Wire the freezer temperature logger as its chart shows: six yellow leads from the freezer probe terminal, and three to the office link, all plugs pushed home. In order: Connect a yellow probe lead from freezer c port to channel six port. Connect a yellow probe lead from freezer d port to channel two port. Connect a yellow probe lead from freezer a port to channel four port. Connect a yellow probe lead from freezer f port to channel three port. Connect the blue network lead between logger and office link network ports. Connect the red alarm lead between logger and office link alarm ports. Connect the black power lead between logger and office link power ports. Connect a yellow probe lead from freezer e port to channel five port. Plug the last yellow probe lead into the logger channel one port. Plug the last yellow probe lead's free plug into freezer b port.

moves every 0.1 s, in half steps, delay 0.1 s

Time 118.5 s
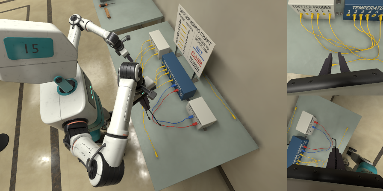C562 R490659321516599494421509439003e463614255 L457712448529594519553501415024e374645474

hold
hold
hold
hold
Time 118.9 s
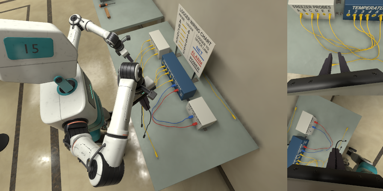C562 R490659321516599494421509439003e463614255 L457712448529594519553501415024e374645474

hold
hold
hold
hold
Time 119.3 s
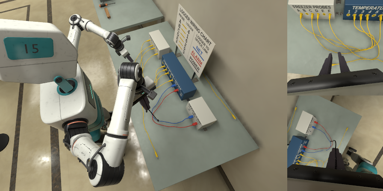C562 R490659321516599494421509439003e463614255 L457712448529594519553501415024e374645474

hold
hold
hold
hold
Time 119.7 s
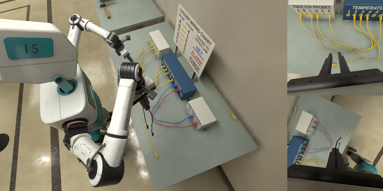C562 R490659321516599494421509439003e463614255 L457712448529594519553501415024e374645474

hold
hold
hold
hold
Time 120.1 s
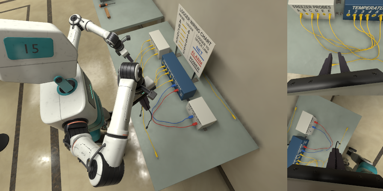C562 R490659321516599494421509439003e463614255 L457712448529594519553501415024e374645474

hold
hold
hold
hold
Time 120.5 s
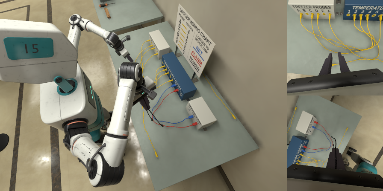C562 R490659321516599494421509439003e463614255 L457712448529594519553501415024e374645474

hold
hold
hold
hold
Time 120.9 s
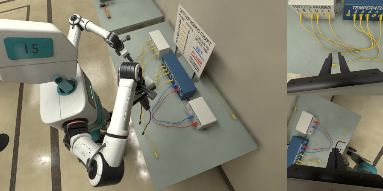C562 R490659321516599494421509439003e463614255 L457712448529594519553501415024e374645474

hold
hold
hold
hold
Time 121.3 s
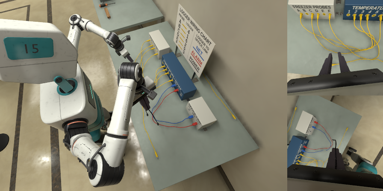C562 R490659321516599494421509439003e463614255 L457712448529594519553501415024e374645474

hold
hold
hold
hold
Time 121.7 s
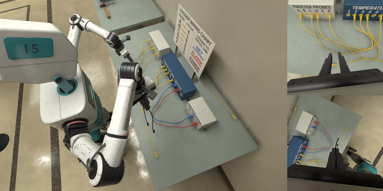C562 R490659321516599494421509439003e463614255 L457712448529594519553501415024e374645474

hold
hold
hold
hold
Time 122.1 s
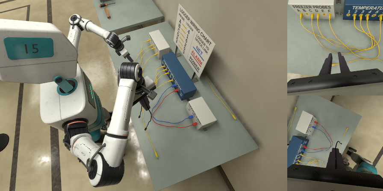C562 R490659321516599494421509439003e463614255 L457712448529594519553501415024e374645474

hold
hold
hold
hold
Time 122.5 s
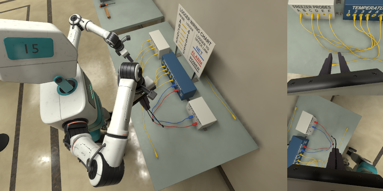C562 R490659321516599494421509439003e463614255 L457712448529594519553501415024e374645474

hold
hold
hold
hold
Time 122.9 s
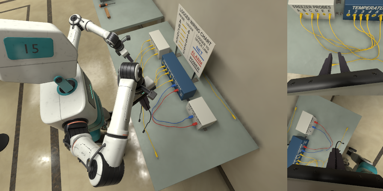C562 R490659321516599494421509439003e463614255 L457712448529594519553501415024e374645474

hold
hold
hold
hold
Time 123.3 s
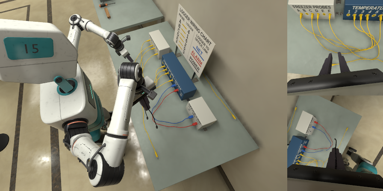C562 R490659321516599494421509439003e463614255 L457712448529594519553501415024e374645474

hold
hold
hold
hold
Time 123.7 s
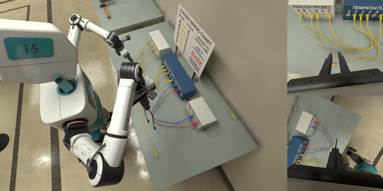C562 R490659321516599494421509439003e463614255 L457712448529594519553501415024e374645474

hold
hold
hold
hold
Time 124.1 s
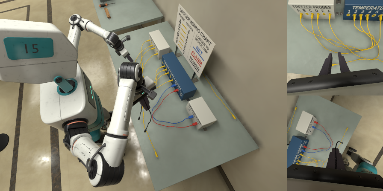C562 R490659321516599494421509439003e463614255 L457712448529594519553501415024e374645474

hold
hold
hold
hold
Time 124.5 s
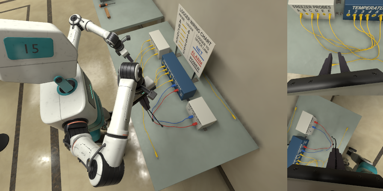C562 R490659321516599494421509439003e463614255 L457712448529594519553501415024e374645474

hold
hold
hold
hold
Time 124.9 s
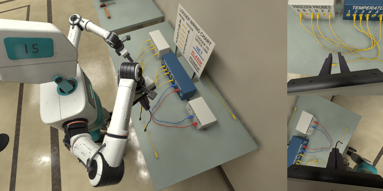C562 R490659321516599494421509439003e463614255 L457712448529594519553501415024e374645474

hold
R511500509502502499500
R525500519504502495500
R547500535507504490500
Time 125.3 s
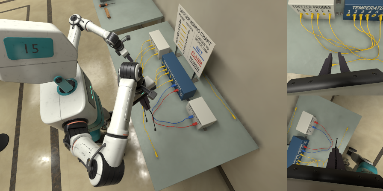C562 R491659322516599495421509439003e463614256 L457712448529594519553501415024e374645474

R566498549511508487500
R576498556511510485500
R580500558510508483500
R582502557510506483500
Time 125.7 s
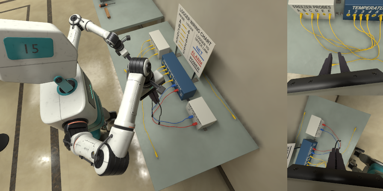C562 R504658331524597500419520444003e466614263 L457712448529594519553501415024e374645474

R580504554510506483500
R575506550511506485500e511502536
R571510548511506485500
R570514546508504484500
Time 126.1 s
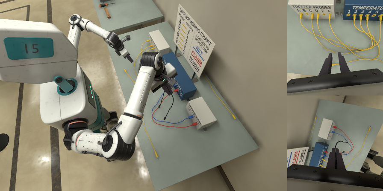C562 R521659343534594505419532450003e470615272 L457712448529594519553501415024e374645474

R562522542506504488500
R525538524502504496500
R482552503500504503500
R454558486496504508500
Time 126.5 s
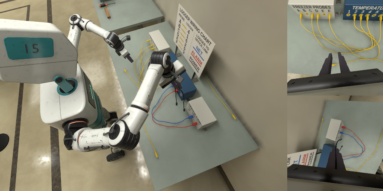C562 R533665351541591507420540455003e473618279 L458712448529594519553501415024e374645474

R438558478492504513500
R431560475492502516500
R427560473493502517500
R423564471491502519500
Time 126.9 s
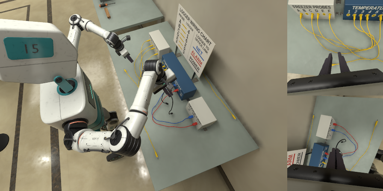C562 R521678347534594502417532455003e474620274 L457712448529594519553501415024e374645474

R420566471491500519500e501506484
R422568472490500517500
R423570471491500519500
R427576473491498519500
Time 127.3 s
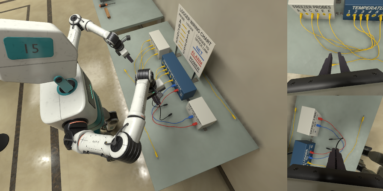C562 R504692341523597496413518454003e474622270 L457712448529594519553501415024e374645474

R430578474491498519500
R432580477490498517500
R436582479492498516500
R441586478492498516500
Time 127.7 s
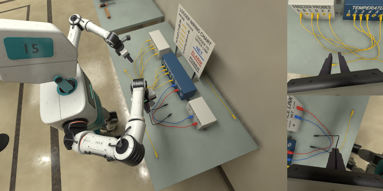C562 R488709335510599489412503452003e477627269 L457712448529594519553501415024e374645474

R446584479492498516500
R453578482494498512500e516532516
R459574487497498510500e513528515
R466570490497498507500
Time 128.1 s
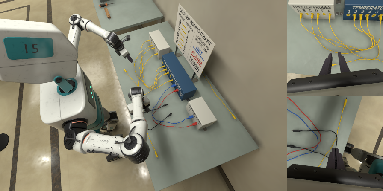C562 R476727331499599483413491451003e481635272 L457712448529594519553501415024e374645474

R474564491498500504500
R483548493500500503500
R487532495500500503523
R493518497
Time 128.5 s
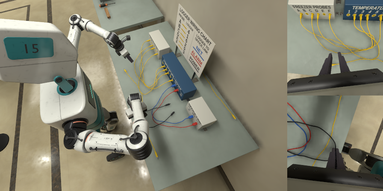C562 R470741329496598482414487451003e484641275 L457712448529594519553501415024e374645474

hold
hold
hold
hold
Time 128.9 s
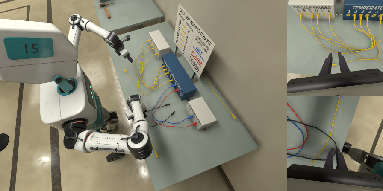C562 R469743329495598481414486451022e484642276 L457712448529594519553501415024e374645474

R500496500
R500484500
R502468499499498498500
R513444494498484494500
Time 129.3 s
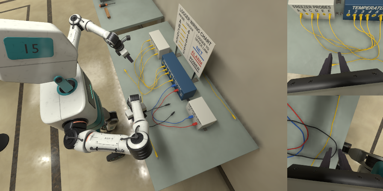C562 R469742329495598481414486451026e484641275 L457712448529594519553501415024e374645474

R526426489499470488500
R539424482502456482500
R545432478502448479500
R538452481501456484500
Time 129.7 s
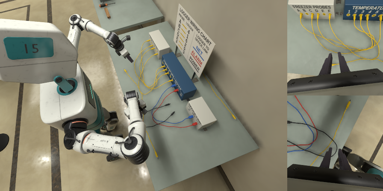C562 R474728326507598482425493434026e480633269 L457712448529594519553501415024e374645474

R524470488500472490500e484484470
R512486496501486494500e490488485
hold
hold
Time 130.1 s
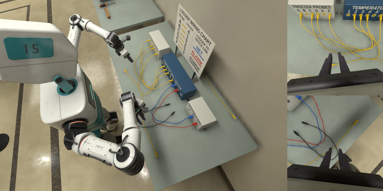C562 R480720323520597486443500418026e476629262 L457712448529594519553501415024e374645474

hold
hold
R507502503499496498500 L510500486500502497500
R516502506499488498500 L521500468502506496500
R531504510498474497500 L538500443504512495500
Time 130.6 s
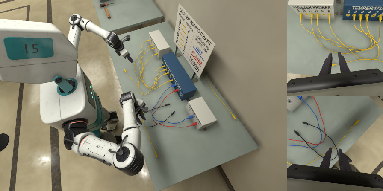C562 R481720324521597486444500417026e476629263 L458712446529594519553500415024e375645474

R546506514495462493500 L554502420504516492500
R560510519496452491500 L563504406505518489500e588474472
R566512524498446487500 L567506401505520487500e592478464
R569514525500442486500 L569508400505520487500e594482456
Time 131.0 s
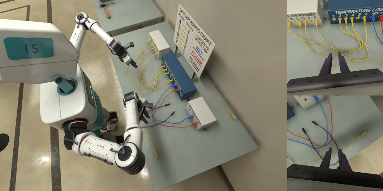C562 R490721327528596490468500405026e477631263 L469713431536591518543501410024e391640470

R569516525501442487500 L569512397502520486500e592490450
R571518524501442487500 L569516397502520486500e588500448
R569520522502442486500 L569520400502522486500e583508444
R568524523504440488500 L567524401502522486500e578514440
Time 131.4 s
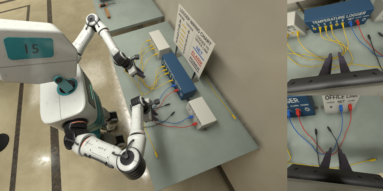C562 R506725332538592504511500401026e478636259 L484715408548587515529500404024e411637459

R566524524505442487500e499546464 L566528402502520486500e573520436
R561524520506448488500e500548468 L565530408501518487500e564526438
R553522516506456491500 L559530417501516487500
R536514513505470494500 L542522441500512490500
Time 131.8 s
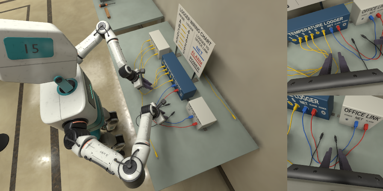C562 R520731337540588524551500414026e477644252 L498721386557582509515500401024e428641444

R521508509502482496500 L526514464500508493500
R511504505500492497500 L514506485
L505502497500502500500
hold
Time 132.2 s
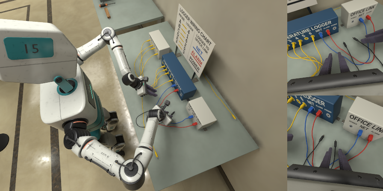C562 R526733339538587532564500423026e477647251 L504725377562579505508500400024e434646438

L500498503
hold
hold
R497500500 L501500502
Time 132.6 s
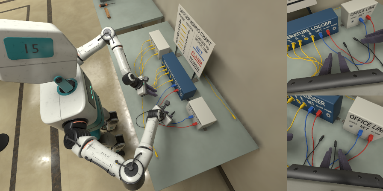C562 R526733339539587532564500423026e477647251 L504725377561579505508500400024e433646438

hold
hold
hold
R513504511500496500500
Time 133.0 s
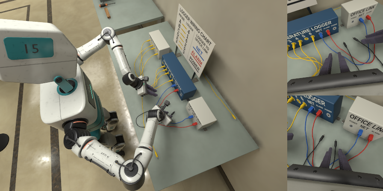C562 R525733339539587532564500423026e477647251 L504725377561579505508500400024e433646438

R525512521500492500500
R534528530500488500500
R538538532500488500500
R525538521500492500500 L500500500
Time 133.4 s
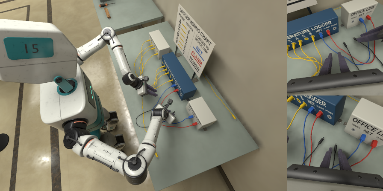C562 R530736343537587534568500427026e480649255 L504725377561579505508500400024e433646438

R509534506
R502522499
R499510498
hold
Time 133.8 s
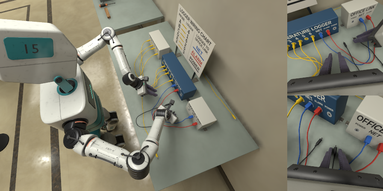C562 R533743345535587535570500429026e482653259 L504725377561579505508500400024e433646438

hold
R500500500
R500500500500500500474 L500500500500500500509
hold
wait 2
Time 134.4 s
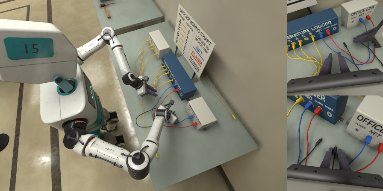C562 R533743345535587535570500429016e482653259 L504725377561579505508500400024e433646438

hold
hold
R499494498e500490503
R496480498
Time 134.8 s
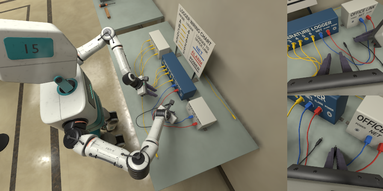C562 R533743345535587535570500429011e482653259 L504725377561579505508500400033e433646438

R491458491
R487436482
R479426466
R470432448
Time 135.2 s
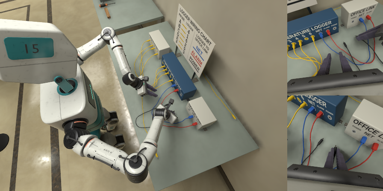C562 R532735343536586535570500429011e480648255 L504725377561579505508500400033e433646438

R463454431 L505504494
R461480420 L513512481
R466498428 L527524462
R477506450 L543536440e537526437
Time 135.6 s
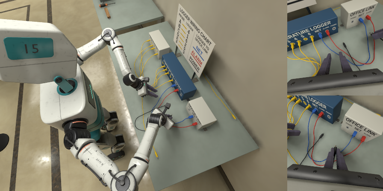C562 R524724329536586535570500429011e470647239 L506726375561579505508500400033e435647436

R488506472e482518474 L545536439e535528431
L534528454e523524449
L519516475
L507506490
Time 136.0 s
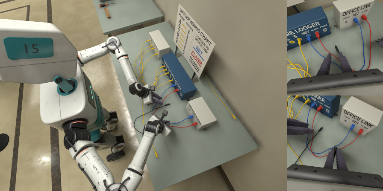C562 R521725322535587535570500429011e464651232 L514733364561579505508500400033e441652423

hold
hold
hold
L516504501
L533510501499502498500
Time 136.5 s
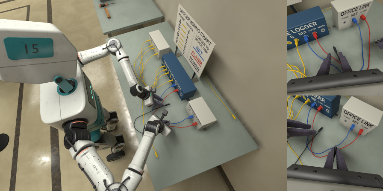C562 R521725322535587535570500429011e465651232 L515734362561579505508500400033e442653422

L546522502
L550532501500502500500
L534536500
L512532499
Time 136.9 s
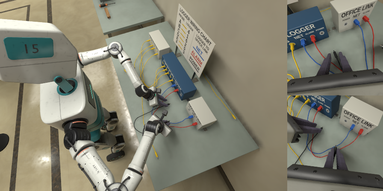C562 R521725322535587535570500429011e465651232 L524738363562579504507500400033e443658418

L500520500
L500508500499500498467
L500504500
hold
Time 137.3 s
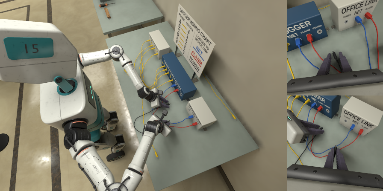C562 R520725322535587535570500429011e465651232 L526743363562578504507499400033e444662417

hold
hold
hold
R501500502501502502500 L499498498
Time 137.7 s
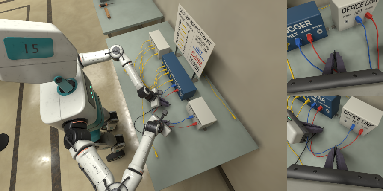C562 R520725322535587535570500429011e465651232 L526743363562578503506499400012e444662417

R513494511505508504500 L496484498
R528486522511514509500 L493464500
R552478542522526517500 L494436509490494500500e492456523
R572478560531538522500 L502418516479486498500e484456540
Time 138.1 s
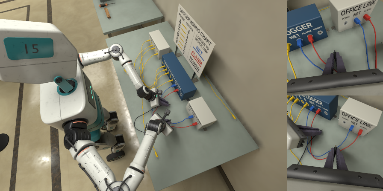C562 R523724324534586537566506425011e466650234 L525739362562578504506499400011e443660418

R581496570535542522500 L525430529462474495500e481486553
R583516566534542517500 L551458540449466490500e478518559
R576536552525530512500 L564498543454470491500e488542538
R564548538515518504500 L563528537470480492500e496548515
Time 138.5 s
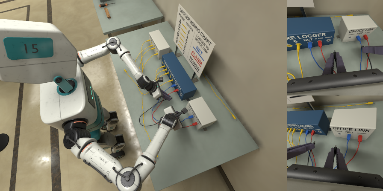C562 R540723338533582547539534414011e476651246 L530725368565576494523473407011e440656429

R548546523507508500500 L549534524485490493500
R531534510 L531530512
R515518504 L515516504
hold
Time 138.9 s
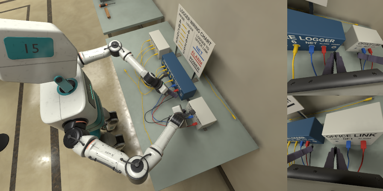C562 R551732344535579550531541414011e481657255 L541731374569572490531459414011e440664429

L500500500
hold
hold
hold
L499500498
